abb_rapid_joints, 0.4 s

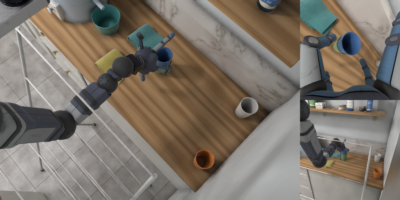R joints -1 11 92 0 -57 90, 547 11 159, 72 2 -69, 2 -100 0, 94, tips 0 -55 147, 115 0 129, 0 55 147, -114 0 129. Torso joints 565. Base. Camera 142 -329 1150, 24 22 -94, 72 -69 2
MoveAbsJ [-1.0,10.9,92.3,-0.3,-57.0,90.1], vmax, fine, tool0;
g_MoveTo 93.7;
Set_thumb [0.0,-55.1,146.5];
Set_index [114.7,0.0,129.1];
Set_middle [-0.3,54.6,146.8];
Set_ring [-114.5,0.0,129.1];
Set_torso [564.7];
Set_base [0.0,0.0,0.0];

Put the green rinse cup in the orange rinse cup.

MoveAbsJ [-1.0,10.9,91.3,-0.3,-56.0,90.0], vmax, fine, tool0;
g_MoveTo 94.3;
Set_thumb [0.0,-55.5,146.5];
Set_index [115.0,0.0,128.7];
Set_middle [-0.5,54.9,146.8];
Set_ring [-114.2,0.0,129.4];
